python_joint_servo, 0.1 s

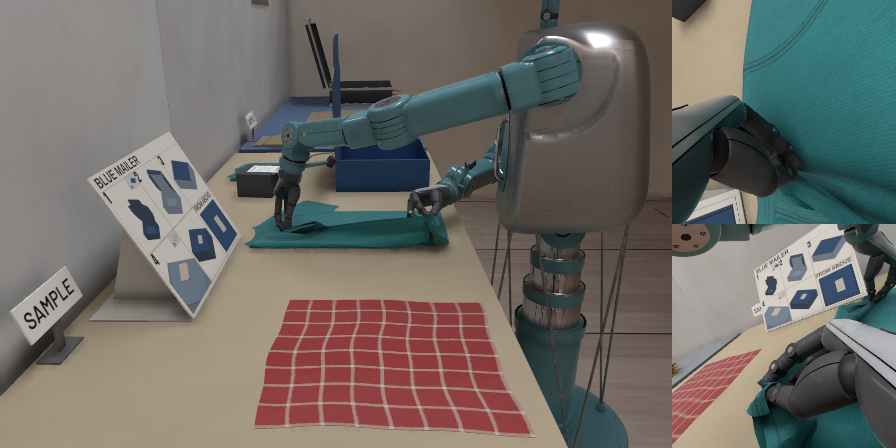R joints 22 19 -71 107 3 -15 92, 296 161 70, -25 92 -30, 95 29 10, 0, tips 17 44 123, 28 53 125, 3 53 124. L joints 80 8 -81 36 63 -65 -17, 644 169 26, -13 49 -86, -68 59 44, 0, tips 11 -44 123, 21 -49 124, 4 -56 126. Torso joints 295. Base. Camera 103 1397 503, 30 -89 -34, -95 -31 -2
right.servo_j([0.391, 0.338, -1.234, 1.876, 0.061, -0.257, 1.600])
right.gripper.move(0.000)
right.move_thumb(0.017, 0.044, 0.123)
right.move_index(0.028, 0.053, 0.125)
right.move_middle(0.003, 0.053, 0.124)
left.servo_j([1.388, 0.131, -1.414, 0.632, 1.096, -1.134, -0.300])
left.gripper.move(0.000)
left.move_thumb(0.011, -0.044, 0.123)
left.move_index(0.021, -0.049, 0.124)
left.move_middle(0.004, -0.056, 0.126)
torso.move(0.295)
base.move(0.000, 0.000, 0.000)

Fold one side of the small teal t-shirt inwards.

right.servo_j([0.390, 0.378, -1.231, 1.858, 0.083, -0.189, 1.607])
right.move_thumb(0.019, 0.069, 0.110)
right.move_index(0.020, 0.038, 0.118)
right.move_middle(0.004, 0.045, 0.120)
left.move_thumb(0.018, -0.068, 0.111)
left.move_index(0.019, -0.035, 0.117)
left.move_middle(0.005, -0.044, 0.120)
